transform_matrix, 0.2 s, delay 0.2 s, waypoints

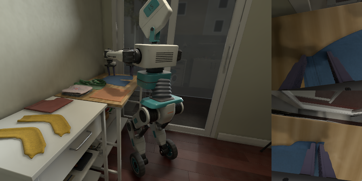R 578 -76 775, 0 0 -100, -70 -71 0, 9. L 692 136 777, 20 -19 -96, -70 -71 -1, 54. Base. Camera -844 703 1163, 81 -48 -34, -50 -86 3
right matrix: 0.713 -0.701 -0.002 0.578 -0.701 -0.713 -0.004 -0.076 0.001 0.004 -1.000 0.775; gripper: 0.009
left matrix: 0.682 -0.703 0.202 0.692 -0.677 -0.711 -0.190 0.136 0.277 -0.007 -0.961 0.777; gripper: 0.054
base: 0.000 0.000 0.000

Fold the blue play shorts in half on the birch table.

right matrix: 0.717 -0.697 -0.004 0.580 -0.697 -0.717 0.003 -0.076 -0.005 0.000 -1.000 0.771; gripper: 0.008
left matrix: 0.683 -0.703 0.197 0.692 -0.677 -0.711 -0.191 0.136 0.275 -0.003 -0.962 0.773; gripper: 0.050
